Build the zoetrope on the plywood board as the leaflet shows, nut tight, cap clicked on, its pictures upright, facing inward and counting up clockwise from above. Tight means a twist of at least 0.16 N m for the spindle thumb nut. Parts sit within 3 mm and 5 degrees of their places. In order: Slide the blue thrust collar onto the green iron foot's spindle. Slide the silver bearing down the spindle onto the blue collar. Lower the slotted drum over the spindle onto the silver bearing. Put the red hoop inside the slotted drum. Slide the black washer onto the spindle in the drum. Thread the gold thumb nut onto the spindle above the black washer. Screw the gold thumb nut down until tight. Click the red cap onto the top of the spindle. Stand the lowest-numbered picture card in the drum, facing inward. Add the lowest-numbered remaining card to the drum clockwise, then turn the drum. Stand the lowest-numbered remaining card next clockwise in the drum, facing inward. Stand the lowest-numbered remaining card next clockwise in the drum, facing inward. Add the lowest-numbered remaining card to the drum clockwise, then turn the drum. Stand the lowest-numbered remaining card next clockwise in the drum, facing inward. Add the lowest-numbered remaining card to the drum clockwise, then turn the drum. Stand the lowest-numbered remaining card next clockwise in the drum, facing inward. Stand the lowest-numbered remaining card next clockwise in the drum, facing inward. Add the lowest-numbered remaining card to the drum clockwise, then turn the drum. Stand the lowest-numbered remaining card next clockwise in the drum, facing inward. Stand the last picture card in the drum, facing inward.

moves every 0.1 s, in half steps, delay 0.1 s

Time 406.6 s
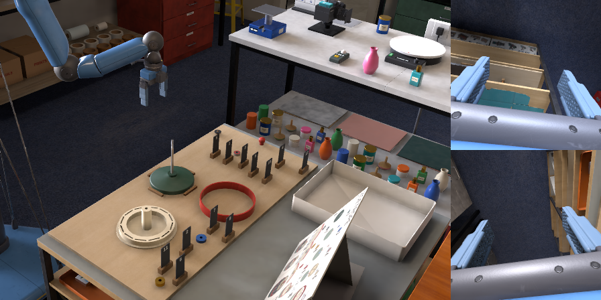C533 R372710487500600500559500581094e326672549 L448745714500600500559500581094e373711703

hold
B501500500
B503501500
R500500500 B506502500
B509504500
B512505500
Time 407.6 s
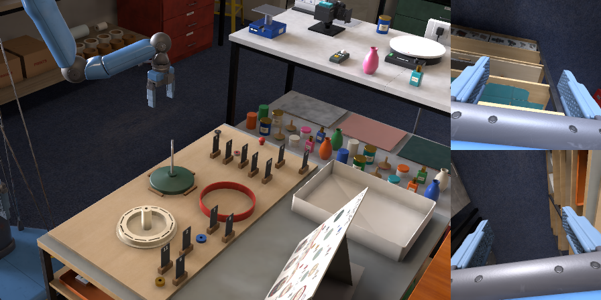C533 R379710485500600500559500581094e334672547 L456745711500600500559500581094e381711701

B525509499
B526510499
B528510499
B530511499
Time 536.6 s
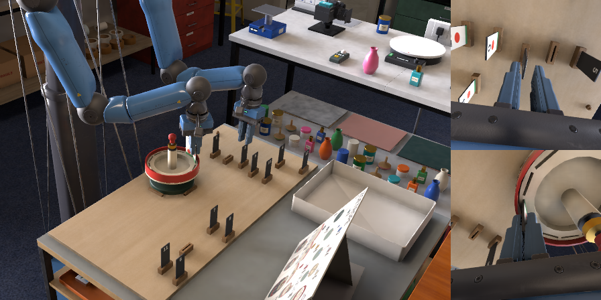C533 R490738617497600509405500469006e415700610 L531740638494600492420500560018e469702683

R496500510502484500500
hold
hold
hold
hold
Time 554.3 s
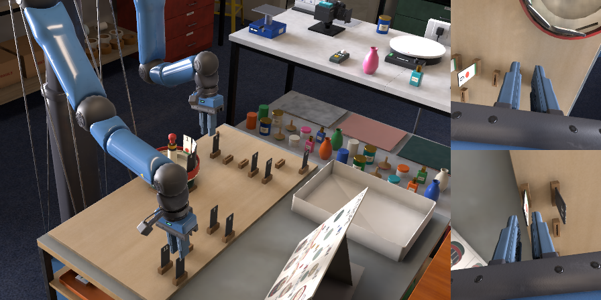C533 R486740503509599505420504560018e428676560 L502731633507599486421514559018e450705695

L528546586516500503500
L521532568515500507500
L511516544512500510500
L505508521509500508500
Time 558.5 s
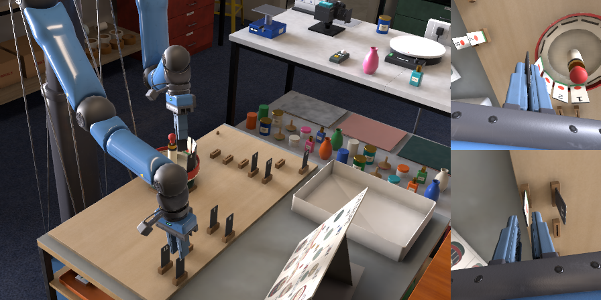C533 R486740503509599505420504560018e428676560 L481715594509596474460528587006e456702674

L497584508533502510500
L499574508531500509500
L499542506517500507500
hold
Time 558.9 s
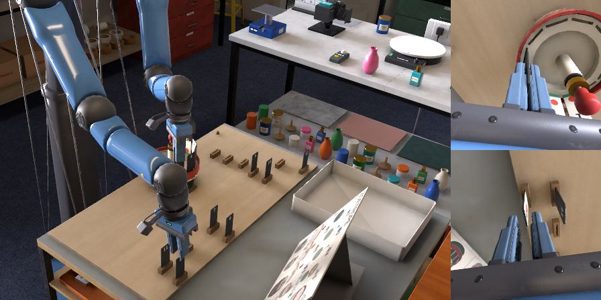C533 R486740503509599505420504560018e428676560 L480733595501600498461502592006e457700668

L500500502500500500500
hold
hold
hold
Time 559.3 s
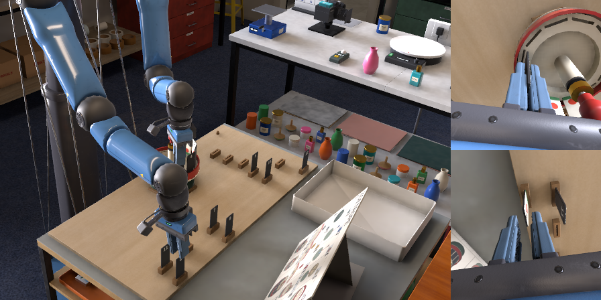C533 R486740503509599505420504560018e428676560 L480735595500600500461500592006e457700668

L501500496
L503500492
L503502494
L500504498
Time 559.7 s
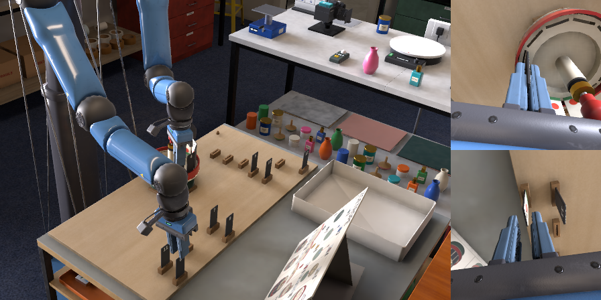C533 R486740503509599505420504560018e428676560 L480735594500600500461500592006e458700667

L500506500
L500508500
L500510502
L500512502
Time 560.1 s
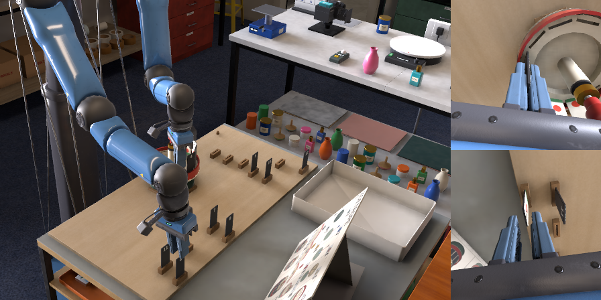C533 R486740503509599505420504560018e428676560 L480737594500600500461500592006e458700667

L500512500
L500510500
L500508502
hold
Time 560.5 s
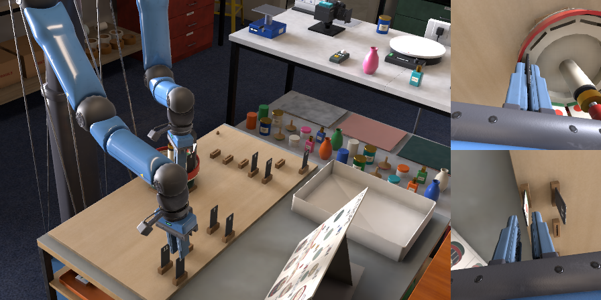C533 R486740503509599505420504560018e428676560 L480739594500600500461500592006e457700668

hold
L506500503500488500500
L513500506500474500500
L520500514500462500500
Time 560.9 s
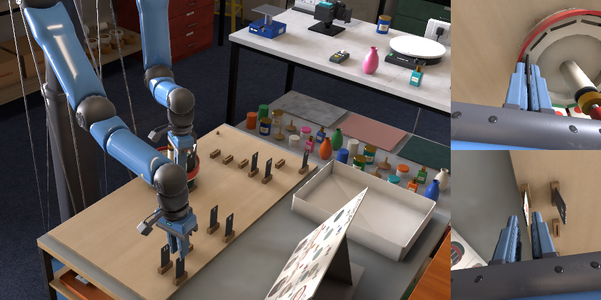C533 R486740503509599505420504560018e428676560 L481740594500600500458500591006e458700668

L523498518500456500500
L523498520500454500500
L521500520502452500500
L518500523502452498500
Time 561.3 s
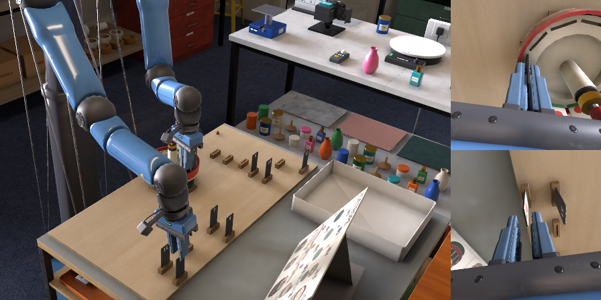C533 R486740503509599505420504560018e428676560 L486740598500600500431500573006e458701670

L516500525500454498500
L514500527500452500500
L512500526500452500500
L509498528500454500500
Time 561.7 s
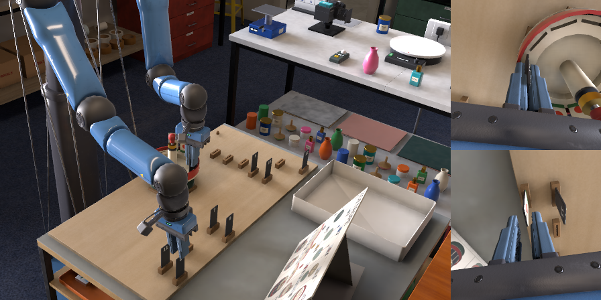C533 R486740503509599505420504560018e428676560 L490740603500600501409500542006e459702674

L507498530500454500500
L503500529500452500500
L501500529500454500500
L500500526500462500500
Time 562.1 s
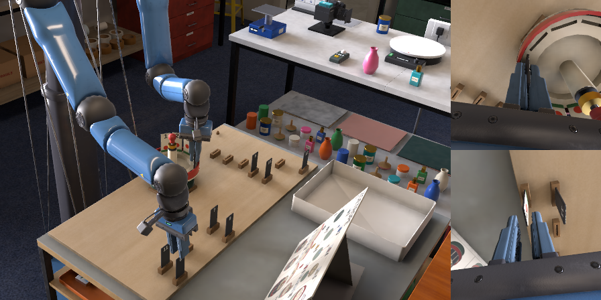C533 R486740503509599505420504560018e428676560 L491740609500600500400500507006e458703678

L499500518500472500500
L498500510502486500500
hold
hold
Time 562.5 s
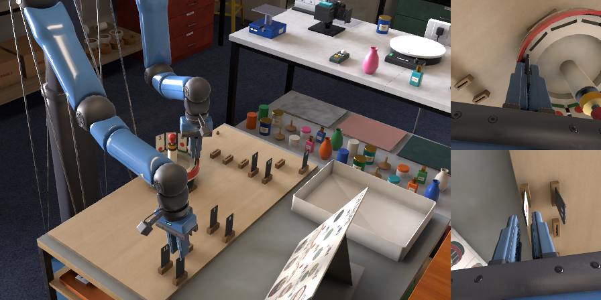C533 R486740503509599505420504560018e428676560 L491740613500600501401500485006e456703681

hold
hold
R501530504 L500498500498498500512
R501558506
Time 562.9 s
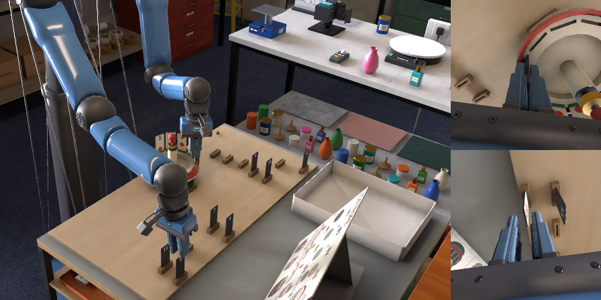C533 R486741503510599505420504560018e428676560 L491740613500600501401500485006e456703681

R501558504 L500500500500500500500
R502544500500498500500
R500526500
hold
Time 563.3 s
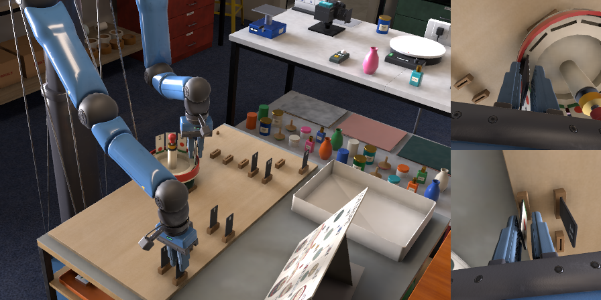C533 R487753504509599506420504559018e430673558 L491740613500600500401500484018e456703681

hold
R500498500500500500482
hold
hold
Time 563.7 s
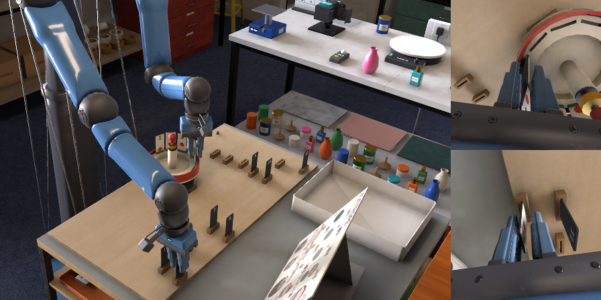C533 R486753504509599506420504559018e430672558 L491740613500600500401500484018e456703681

hold
hold
hold
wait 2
R500474500500500500500 L500478500492500497500
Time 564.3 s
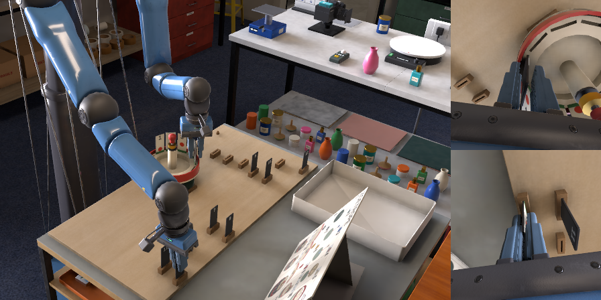C533 R487753504509599506420504560006e430672558 L491740613500600500401500484018e456703681

R499448506 L503454496485500491500
R500440536 L503440496482500489500
R500450571498498500500 L502438498480502488500
R501458591500496500500 L526448504486512489500
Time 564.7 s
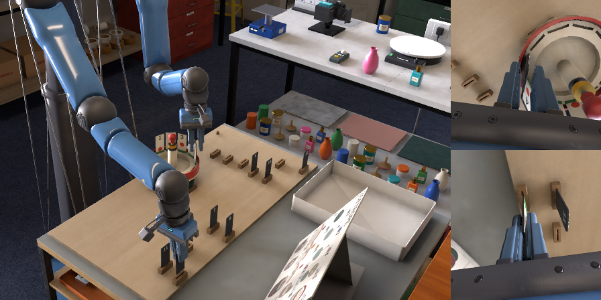C533 R487744507509599506420504560006e427678563 L492731612505599491401504484018e455704684

R504464598500494500500 L553462511492524488500
R506472598500494498500 L568480516497530491500
R504474598500492498500 L574498517503532492500
R504476598498490498500 L574514519507532495500
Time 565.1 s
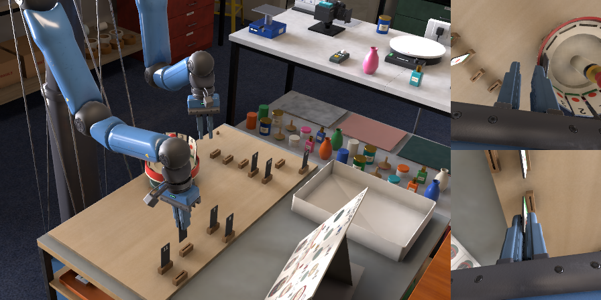C533 R487736528510599504418506557006e422690577 L501723615510598482401510499018e457704684

R503476600499490496500 L570522520507532497500
R503478602501490496500 L563528521508532499500
R503478602500490498500 L561534521508530501500
R503480602500490498500 L561536521508530503500
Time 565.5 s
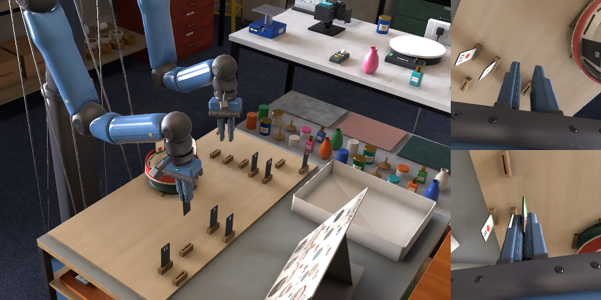C533 R488731549513599504414509551006e417696589 L517727619508599485404511525018e463703681

R503484602501488496500 L562536519507532505500
R503486602503488496500 L562536519507532507500
R503488602502490498500 L560534518505530507500
R503494604502492498500 L550524515503526507500
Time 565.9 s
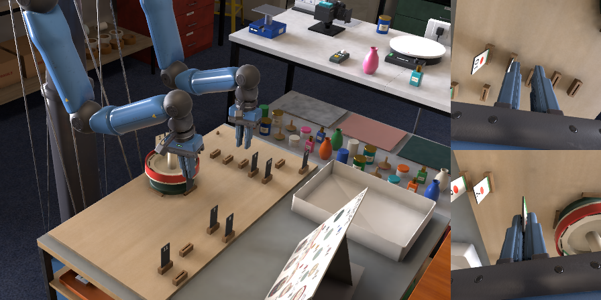C533 R489727572515599505411511543006e412700598 L531736623500599489412505548018e472700678

R503498604504494499500 L536514512503518507500
R501508602505494505500 L519506507502510502500
R500520595505494509500
R496530568504496513500
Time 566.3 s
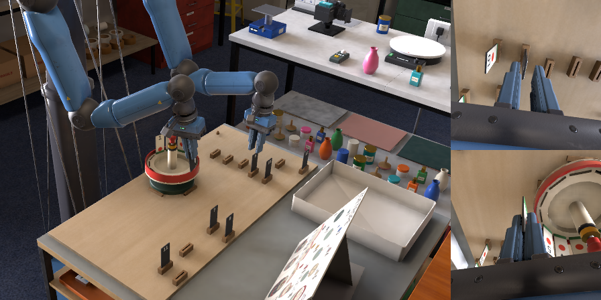C533 R489727594513599507408510539006e410701605 L540740626494599492420500560018e479697675

R496534538504500515500
R498522514502500511500
R500508502501500504500
R500500500
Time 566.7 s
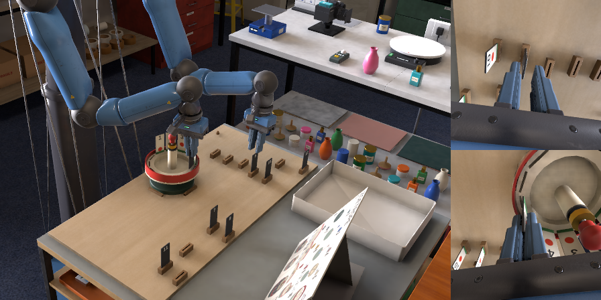C533 R489733605504599509407500537006e411701607 L539740626494599492420500560018e479697675

hold
hold
hold
R502500498
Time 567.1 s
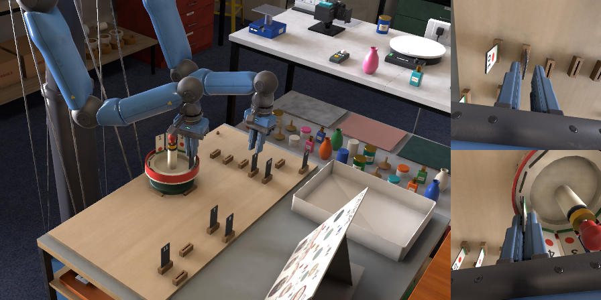C533 R489733605504599510407500538006e412701607 L539740626494599492420501560018e479697675

R507502497
R511502498
R506502499
R502504500
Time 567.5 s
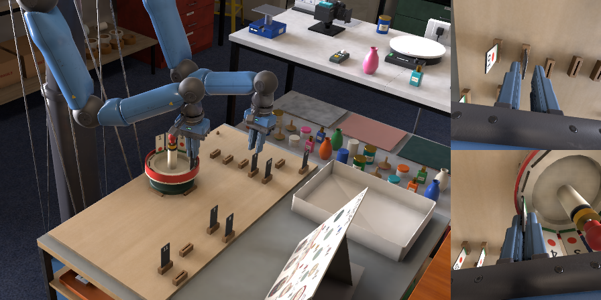C533 R490733604504599510407500538006e413700607 L539740626494599492420501560018e479697675

R500508502
R498510502
R498510500
R500510500
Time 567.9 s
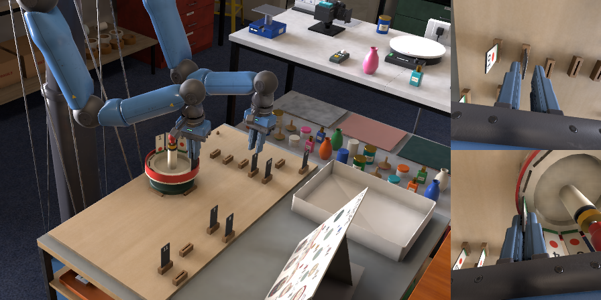C533 R490735605504599510407500538006e412700607 L539740626494599492420501560018e479697675

R500512500
R500512500
R500508500
hold
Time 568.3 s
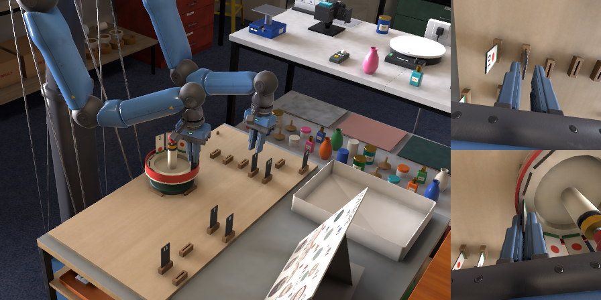C533 R490738604504599510407500538006e412701607 L539740626494599492420500560018e479697675

hold
R500500500500500500512
hold
hold
hold
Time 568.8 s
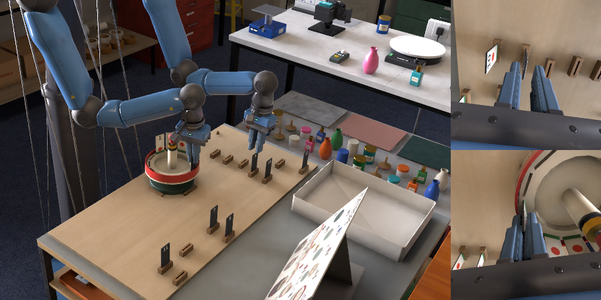C533 R490738604504599510407500538006e412701607 L539740626494599492420501560018e479697675

hold
hold
R498496500
R501462496500500490500
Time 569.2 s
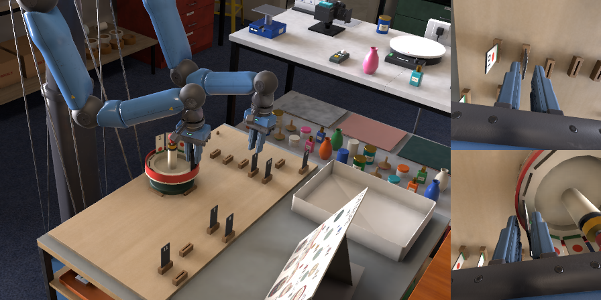C533 R490738604504599510407500538018e412701607 L539740626494599492420501560018e479697675

R502420490497500479500
R510422467497502481500
R518450440498504487500
R526480421497508495500
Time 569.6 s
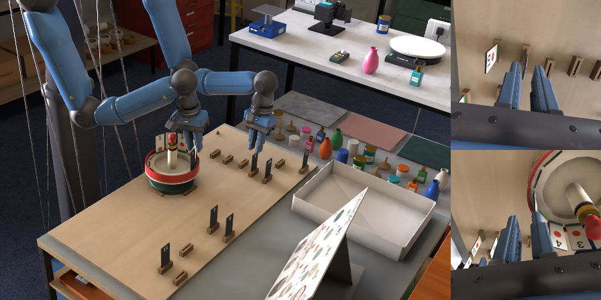C533 R492724599516598508408512539018e411701606 L539740626494599492420501560018e479697675

R531502414498512502500
R531520414501514506500
R528530418503516509500
R526538421503518509500
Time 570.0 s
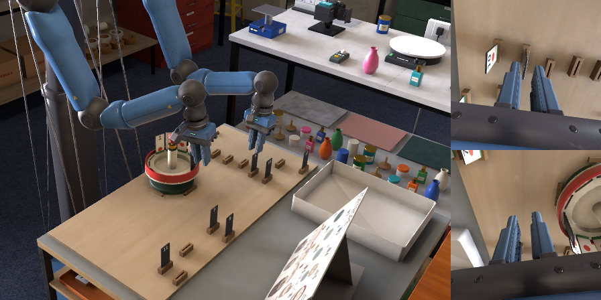C533 R498726580514599507412510547018e418698600 L540740625494599492420501560018e479697675

R523542423502518511500
R523544423502516511500
R525544423503512509500
R523534435501508504500
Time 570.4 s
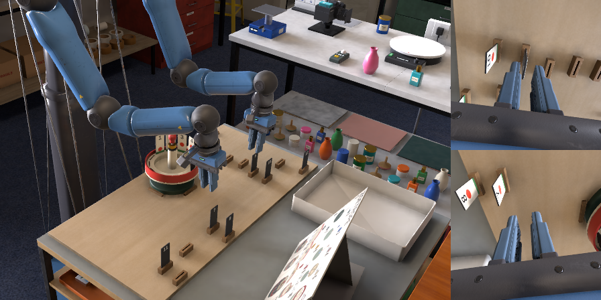C533 R504735563507599508418501558018e427692592 L539740626494599492420501560018e479697675

R519522448500506502500
R511512471
R503502492
R498498500
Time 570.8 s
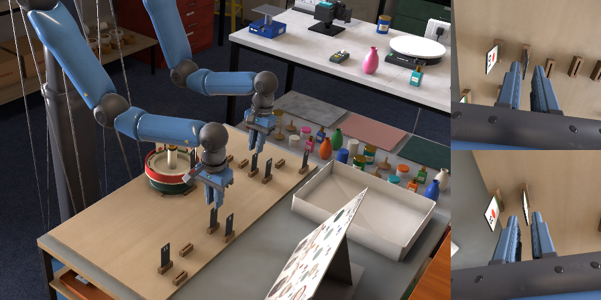C533 R507740553505599509420499560018e433686585 L540740625494599492420500560018e479697675

hold
R500502500
R502524502
R504552503500498500500
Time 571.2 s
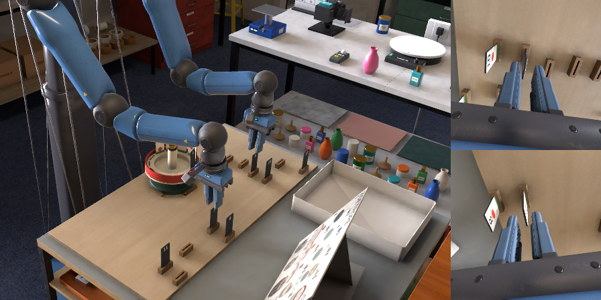C533 R507741553506599508420500560018e433687585 L539740626494599492420501560018e479697675

R502558502
R500548502
R500528502
R500510502
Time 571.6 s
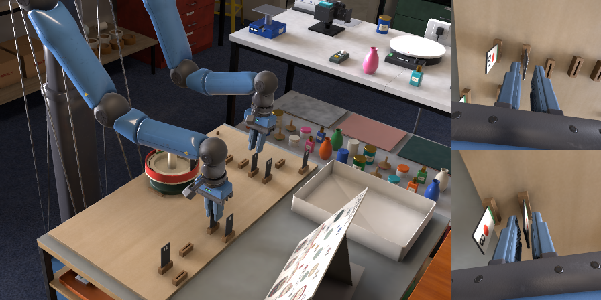C533 R508752554505599508420499560018e433686585 L540740625494599492420500560018e479697675

R500500500
R498500500500500500482
hold
hold
hold
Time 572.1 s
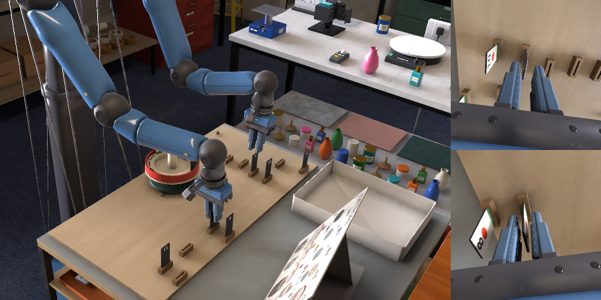C533 R508753554506599508420500560011e433686585 L539740626494599492420501560018e479697675

hold
hold
R500472500
R497446506
